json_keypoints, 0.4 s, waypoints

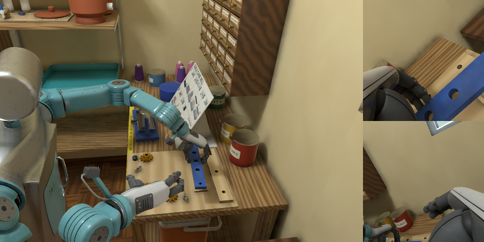R 444 -198 1148, 17 90 -40, 98 -18 2, 96, tips 15 -12 123, 21 106 124, 4 106 125. L 637 81 937, 0 0 -100, -99 12 0, 34, tips 15 -23 124, 24 -72 125, 6 -72 125. Base. Camera 393 -677 1616, 20 82 -54, 98 -22 3
{"right": {"points": [423.5, -305.9, 1195.9, 386.8, -187.5, 1146.7, 500.9, -208.0, 1149.2], "thumb": [15.0, -12.0, 123.1], "index": [21.2, 105.6, 124.3], "middle": [4.0, 106.3, 125.3]}, "left": {"points": [636.3, 81.1, 1057.2, 609.8, 84.2, 937.1, 663.4, 77.4, 937.3], "thumb": [15.4, -22.7, 124.0], "index": [24.4, -71.5, 125.2], "middle": [6.2, -71.9, 125.0]}, "base": [0.0, 0.0, 0.000]}

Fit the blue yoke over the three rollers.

{"right": {"points": [422.9, -305.6, 1195.9, 386.2, -187.3, 1146.7, 500.3, -207.8, 1149.1]}, "left": {"points": [582.3, 144.6, 1122.2, 562.8, 146.6, 1002.2, 601.7, 142.9, 1002.1], "thumb": [17.4, -48.6, 116.1], "index": [22.4, -57.5, 122.2], "middle": [6.0, -58.8, 121.0]}, "base": [0.0, 0.1, 0.000]}
